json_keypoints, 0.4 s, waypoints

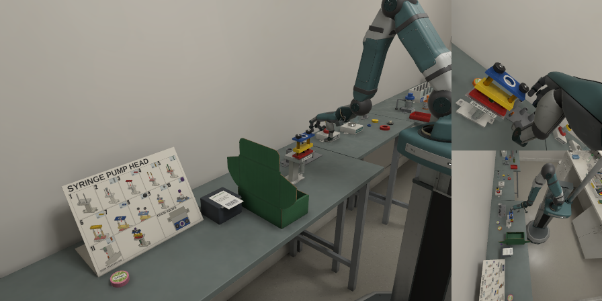R 147 -454 228, 5 -30 -95, 15 -94 30, 40, tips 15 9 116, 15 85 117, 6 43 74. Base. Camera 1110 591 763, -41 -82 -39, -89 46 -4
{"arm": {"points": [141.3, -418.2, 342.6, 142.8, -425.9, 219.1, 151.7, -482.6, 237.5], "thumb": [15.1, 8.9, 115.9], "index": [15.0, 85.1, 116.5], "middle": [6.3, 43.3, 74.0]}, "base": [0.0, 0.0, 0.000]}

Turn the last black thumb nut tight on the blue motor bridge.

{"arm": {"points": [167.1, -405.9, 342.9, 169.4, -414.7, 219.6, 182.0, -469.9, 238.1], "thumb": [14.3, 8.9, 115.9], "index": [14.9, 84.5, 116.3], "middle": [6.4, 43.4, 73.7]}}
